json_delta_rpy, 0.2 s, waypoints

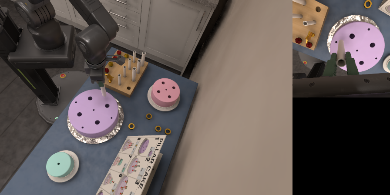R 345 -343 240, 1 1 -100, 0 -100 -1, 18. Base. Camera 427 -753 869, 14 46 -88, 99 -9 11

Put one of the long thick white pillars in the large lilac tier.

{"arm": {"position": {"x": -41.9, "y": -28.8, "z": 3.3}, "rotation": {"roll": -0.2, "pitch": 0.3, "yaw": 0.0}, "grip": 0.09}, "base": {"forward": 0.1, "left": 0.2, "turn_left": 0.0}}
